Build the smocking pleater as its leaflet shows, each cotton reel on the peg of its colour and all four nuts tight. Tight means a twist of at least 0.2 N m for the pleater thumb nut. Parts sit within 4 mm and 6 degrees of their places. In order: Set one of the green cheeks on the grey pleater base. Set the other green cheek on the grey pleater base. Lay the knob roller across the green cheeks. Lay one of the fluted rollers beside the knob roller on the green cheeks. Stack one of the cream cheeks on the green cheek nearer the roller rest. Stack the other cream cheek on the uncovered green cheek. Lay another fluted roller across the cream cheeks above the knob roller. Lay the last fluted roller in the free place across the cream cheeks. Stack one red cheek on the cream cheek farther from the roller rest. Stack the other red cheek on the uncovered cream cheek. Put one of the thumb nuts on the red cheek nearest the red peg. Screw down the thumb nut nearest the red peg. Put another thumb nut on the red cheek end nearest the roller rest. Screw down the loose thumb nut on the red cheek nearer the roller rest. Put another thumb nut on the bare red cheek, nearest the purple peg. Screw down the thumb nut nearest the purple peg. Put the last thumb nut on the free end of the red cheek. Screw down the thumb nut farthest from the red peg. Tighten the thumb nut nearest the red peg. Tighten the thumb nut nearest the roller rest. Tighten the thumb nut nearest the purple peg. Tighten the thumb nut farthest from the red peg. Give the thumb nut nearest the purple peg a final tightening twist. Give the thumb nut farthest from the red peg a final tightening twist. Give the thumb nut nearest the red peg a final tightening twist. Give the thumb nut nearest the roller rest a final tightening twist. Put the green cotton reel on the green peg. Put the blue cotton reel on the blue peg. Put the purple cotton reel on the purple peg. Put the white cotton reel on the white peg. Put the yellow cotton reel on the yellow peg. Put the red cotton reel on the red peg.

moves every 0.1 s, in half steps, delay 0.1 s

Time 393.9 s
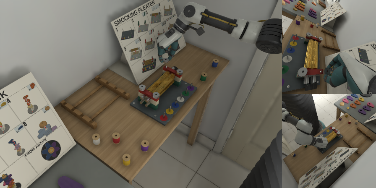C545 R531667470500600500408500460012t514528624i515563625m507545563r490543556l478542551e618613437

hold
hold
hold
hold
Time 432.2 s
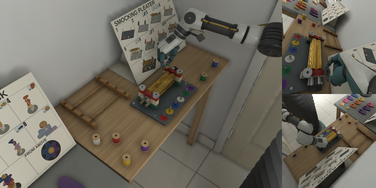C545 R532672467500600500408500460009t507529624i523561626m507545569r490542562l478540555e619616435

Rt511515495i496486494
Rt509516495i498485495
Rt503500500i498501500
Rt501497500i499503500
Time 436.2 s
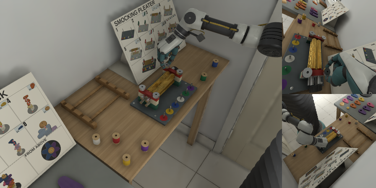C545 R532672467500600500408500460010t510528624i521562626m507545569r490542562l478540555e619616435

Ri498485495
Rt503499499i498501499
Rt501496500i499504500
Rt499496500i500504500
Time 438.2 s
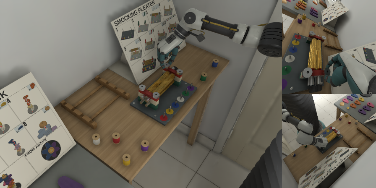C545 R532672467500600500408500460011t511528624i519562626m507545569r490542562l478540555e619616435

Rt503500500i497501500
Rt501498500i498503500
Rt500496500i499505500
Rt498497499i502503499
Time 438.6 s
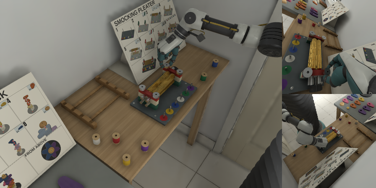C545 R533672467500600500408500460015t515525624i515565626m507545569r490542562l478540555e620616435

Rt492499499i508501499
Rt487504500i513497500
Rt486507500i514493500
Rt492508500i508492500
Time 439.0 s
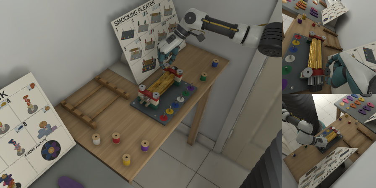C545 R533672467500600500408500460015t505525624i526566625m507545569r490542562l478540555e620616435

Rt501511499i500490498
Rt509514499i493487497
Rt512514498i492485495
Rt513509499i493488496
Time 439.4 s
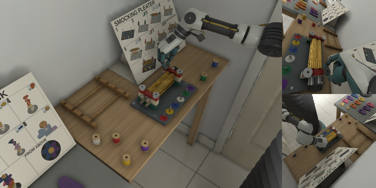C545 R533672467500600500408500460003t501534624i529558625m507545569r490542562l478540555e619616435

Ri494489496
Rt513510498i493489495
Rt513511497
Rt513512496i493488494
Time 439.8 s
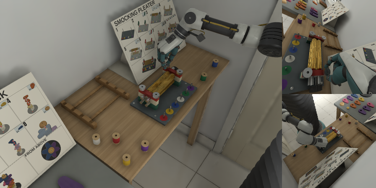C545 R533672467500600500408500460007t504531625i526560626m507545569r490542562l478540555e619616435

Rt513513495
Rt513514495i495486494
Ri497485495
Rt510516495
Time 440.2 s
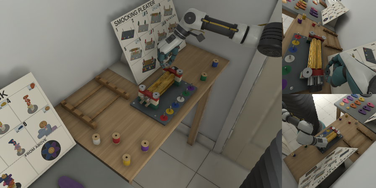C545 R532672468500600500408500460011t512528624i518563625m507545569r490542562l478540555e619616435

Rt502499500i498502500
Rt500496500i499504500
Rt499496500i501504500
Rt494498500i505502500
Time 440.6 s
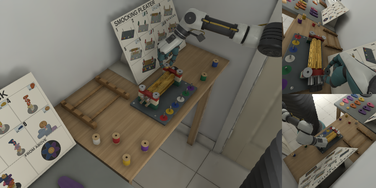C545 R533672467500600500408500460016t515525624i515566625m507545569r490542562l478540555e620616435

Rt488501500i511498500
Rt485506500i513494500
Rt489508500i511492500
Rt497510500i503492499
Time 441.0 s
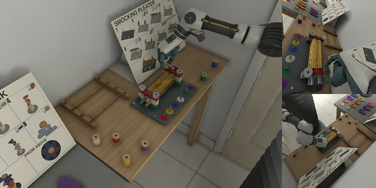C545 R533672467500600500408500460012t501527624i528564626m507545569r490542562l478540555e620616435

Rt507512499i496488497
Rt512514498i492485495
Rt513509499i493488496
hold
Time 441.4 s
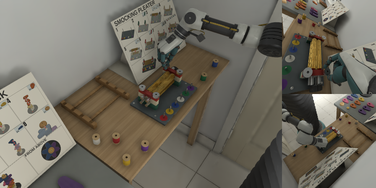C545 R533672467500600500408500460002t501534624i529558625m507545569r490542562l478540555e619616435

Rt513509498i493489495
Rt513510497
Rt514511496i493488494
Rt514513496i494487495
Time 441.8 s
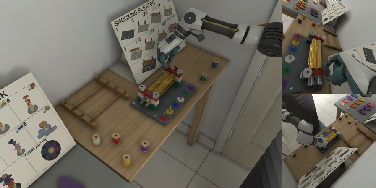C545 R532672467500600500408500460007t505531624i525560626m507545569r490542562l478540555e619616435

Rt513514496i494486495
Rt512515495i496486495
Rt510516495
Rt503500499i497501499
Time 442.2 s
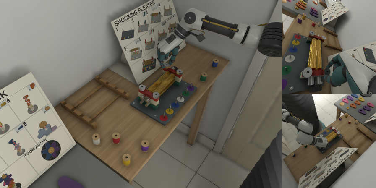C545 R533672468500600500408500460011t513528624i517563626m507545569r490542562l478540555e620616435

Rt501497499i498503499
Rt500496500i499504500
R503496497t497497500i503503500
Rt491500500i509500500
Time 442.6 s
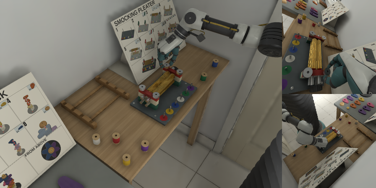C545 R533672467500600500408500460017t515524624i515567625m507545569r490542562l478540555e620616435

Rt486504500i513496500
Rt486507500i513493500
Rt494508500i507492500
Rt503511499i498489498
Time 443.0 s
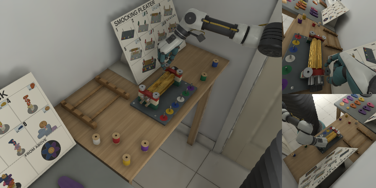C545 R533672467500600500408500460011t500528624i530562626m507545569r490542562l478540555e620616435

Rt510514498i492486496
Rt511514498i492485495
Rt512509499i494488496
Rt512509498i494489495
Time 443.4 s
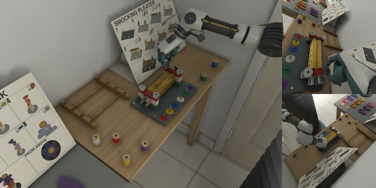C545 R533672467500600500408500460003t502533624i528558626m507545569r490542562l478540555e620616435

Rt513510498
Rt513511497i493488495
Rt513512496
Rt513513495i494487494
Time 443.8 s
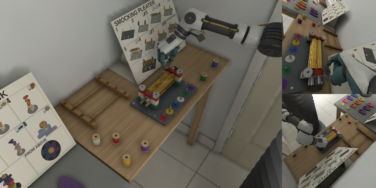C545 R533672467500600500408500460008t506530624i524561626m507545569r490542562l478540555e620616435

Rt512515495i495486494
Rt511516495i496485494
Ri498485495
Rt503498500i498502500
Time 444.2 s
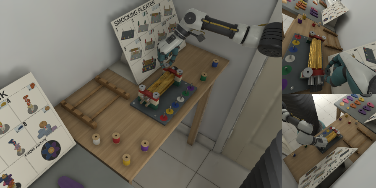C545 R533672467500600500408500460011t514528624i517563625m507545569r490542562l478540555e620616435

Rt501495500i499505500
Rt498496500i501504500
Rt493498500i507501500
Rt487503500i512497500
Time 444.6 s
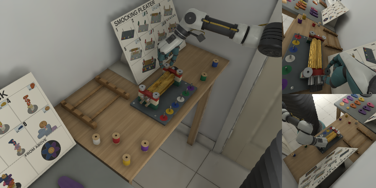C545 R533672467500600500408500460018t515524624i516567625m507545569r490542562l478540555e620616435

Rt486507500i514494500
Rt490508499i509493499
Rt499510499i501491498
Rt507513499i494487497
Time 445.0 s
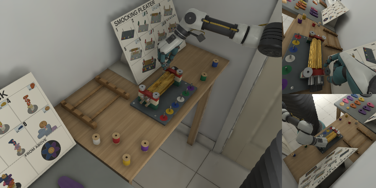C545 R533672467500600500408500460008t499530624i531561625m507545569r490542562l478540555e620616435

Rt511514498i492485496
Rt513509499i494488496
Ri494489496
Rt513509498i493489495
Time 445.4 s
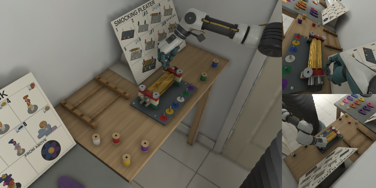C545 R533672467500600500408500460003t502534624i529558625m507545569r490542562l478540555e620616435

Rt513510497
Rt513511496i493488494
Rt514512496
Rt513513496i494487495
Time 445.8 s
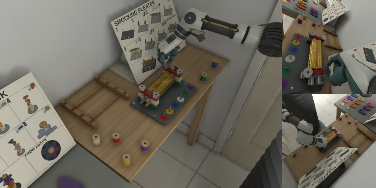C545 R533672467500600500408500460008t506530624i523561625m507545569r490542562l478540555e619616435

Rt513515496
hold
Rt505499500i497501500
Rt504496500i498504500
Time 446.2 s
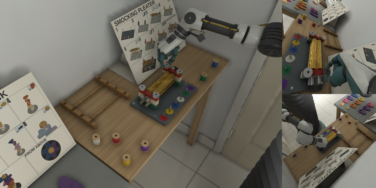C545 R533672467500600500409500460011t512528624i517563626m507545569r490542562l478540555e619616435

Rt503495500i499504500
Rt497497499i504502499
Rt490501500i510499500
Rt486505500i514495500
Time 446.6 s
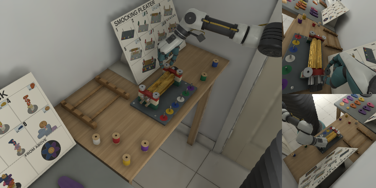C545 R533672468500600500408500460018t512523624i518567625m507545569r490542562l478540555e620616435

Rt487507500i512493500
Rt495509500i504492499
Rt505512499i497489497
Rt511515498i492485496
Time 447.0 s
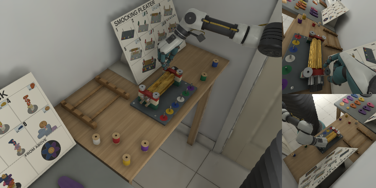C545 R533672467500600500408500460006t499532624i531559625m507545569r490542562l478540555e620616435

Rt513509499i493488496
hold
hold
Rt512509499
Rt512510498i494489495
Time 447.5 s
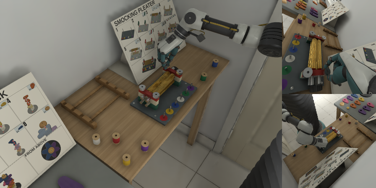C545 R533672467500600500408500460003t503533624i528558625m507545569r490542562l478540555e619616435

hold
hold
Rt513510498
R501496499
Rt502498500i499501500
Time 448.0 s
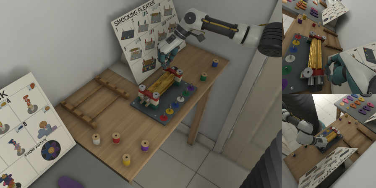C545 R533672467500600500409500460005t503533624i526559625m507545569r490542562l478540555e619616435

Rt500496500i500503500
Rt500495500i502504500
Rt499497500
Rt497500500i503500500
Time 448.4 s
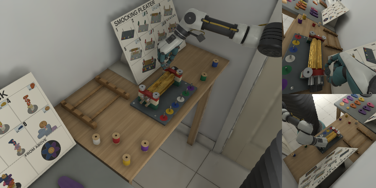C545 R533672467500600500408500460010t503529624i527563625m507545569r490542562l478540555e619616435

Rt496502500i504498500
Rt496503500i504497500
Rt499504500i502496499
Rt504508500i496492498
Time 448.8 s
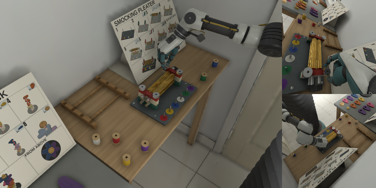C545 R533672468500600500408500460009t499529624i531562625m507545569r490542562l478540555e619616435

Rt510513499i492487496
Rt512514498i492486496
Rt513509499i494489496
Ri494489496
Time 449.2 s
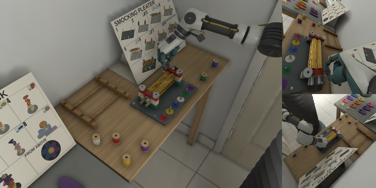C545 R533672467500600500408500460002t502534624i529557625m507545569r490542562l478540555e619616435

hold
hold
Ri495489496
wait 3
Rt512510498
Rt508510498i497489496
Rt502502499i500497498
Rt497496500i503503500
